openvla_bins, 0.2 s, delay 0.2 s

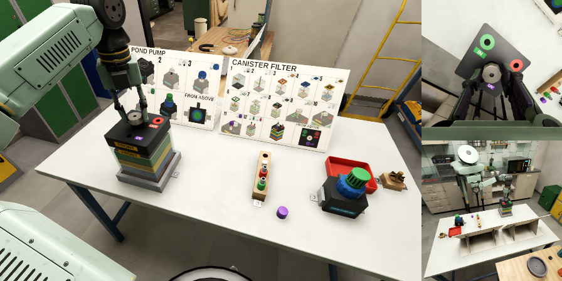R -208 -71 540, 0 72 69, 94 -23 24, 39. Base. Head 0 44. Camera 558, 0 -73 -69

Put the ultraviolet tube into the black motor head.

128 128 128 128 128 128 102 128 128 128 128 128
